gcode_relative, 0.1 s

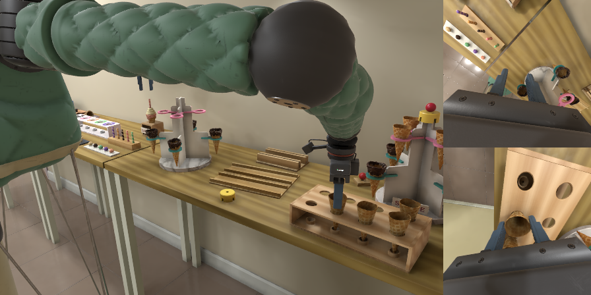R 626 -603 110, 0 -1 -100, 87 49 0, 49. L 672 414 303, -1 0 -100, 64 -77 -1, 39. Base. Camera -132 -1004 555, 62 71 -33, 74 -67 -4

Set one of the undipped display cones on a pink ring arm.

T1 G91 G1 X0.3 Y-0.1 Z5.3 A0.0 B0.0 C0.0 S44.8
